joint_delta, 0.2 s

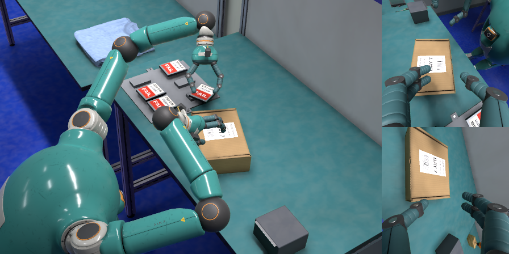R joints 128 35 -50 113 66 -100 93, 472 98 185, 66 35 -67, 72 -2 70, 64, tips 0 -42 146, 12 40 147, -12 39 147. L joints 137 91 -89 72 -31 103 -164, 493 314 193, -11 -67 -73, -99 13 2, 57, tips 0 38 145, 12 -36 147, -12 -36 147. Torso joints 367. Base. Camera 180 -1086 1327, 14 72 -67, 98 -17 2

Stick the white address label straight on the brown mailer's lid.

R505503498499505502501500t500500500i500500500m500500500 L496499508497498504501499t500500500i500500500m500500500 B500500500
